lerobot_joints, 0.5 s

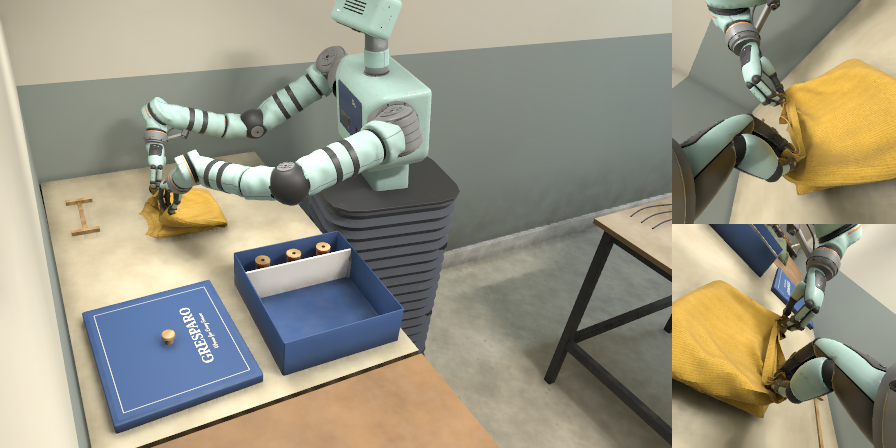R joints 57 12 5 59 83 -108 -33, 619 -120 75, 9 6 -99, 20 98 8, 0, tips 12 36 103, 16 48 105, 4 48 104. L joints 79 37 -75 75 94 -44 3, 597 16 73, 10 -3 -99, -48 87 -7, 1, tips 12 -34 103, 16 -48 104, 4 -48 104. Torso joints 239. Base. Camera 658 1372 923, -31 -78 -55, -95 32 8
{"right_j1.pos": 56.9, "right_j2.pos": 11.9, "right_j3.pos": 4.8, "right_j4.pos": 59.5, "right_j5.pos": 82.9, "right_j6.pos": -107.9, "right_j7.pos": -33.2, "right_grip.pos": 0, "right_thumb_x.pos": 12.3, "right_thumb_y.pos": 35.8, "right_thumb_z.pos": 103.1, "right_index_x.pos": 16.2, "right_index_y.pos": 48.0, "right_index_z.pos": 104.5, "right_middle_x.pos": 3.8, "right_middle_y.pos": 47.5, "right_middle_z.pos": 104.4, "left_j1.pos": 78.7, "left_j2.pos": 36.7, "left_j3.pos": -75.3, "left_j4.pos": 75.1, "left_j5.pos": 94.0, "left_j6.pos": -44.2, "left_j7.pos": 2.6, "left_grip.pos": 2, "left_thumb_x.pos": 12.2, "left_thumb_y.pos": -34.4, "left_thumb_z.pos": 102.6, "left_index_x.pos": 16.5, "left_index_y.pos": -48.4, "left_index_z.pos": 104.2, "left_middle_x.pos": 3.9, "left_middle_y.pos": -48.3, "left_middle_z.pos": 103.7, "t1.pos": 239.1, "forward.pos": 0.0, "left.pos": 0.0, "turn_left.pos": 0.0}

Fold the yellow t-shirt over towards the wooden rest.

{"right_j1.pos": 61.0, "right_j2.pos": 12.7, "right_j3.pos": 2.1, "right_j4.pos": 46.7, "right_j5.pos": 79.3, "right_j6.pos": -95.6, "right_j7.pos": -43.4, "right_grip.pos": 0, "right_thumb_x.pos": 14.7, "right_thumb_y.pos": 52.3, "right_thumb_z.pos": 95.7, "right_index_x.pos": 16.4, "right_index_y.pos": 36.0, "right_index_z.pos": 99.6, "right_middle_x.pos": 4.1, "right_middle_y.pos": 42.0, "right_middle_z.pos": 102.1, "left_j1.pos": 77.1, "left_j2.pos": 32.3, "left_j3.pos": -74.6, "left_j4.pos": 65.7, "left_j5.pos": 94.6, "left_j6.pos": -42.2, "left_j7.pos": -4.2, "left_grip.pos": 0, "left_thumb_x.pos": 14.7, "left_thumb_y.pos": -50.2, "left_thumb_z.pos": 95.6, "left_index_x.pos": 16.5, "left_index_y.pos": -37.2, "left_index_z.pos": 99.9, "left_middle_x.pos": 4.0, "left_middle_y.pos": -44.4, "left_middle_z.pos": 101.8, "t1.pos": 238.9, "forward.pos": 0.1, "left.pos": 0.0, "turn_left.pos": 0.0}
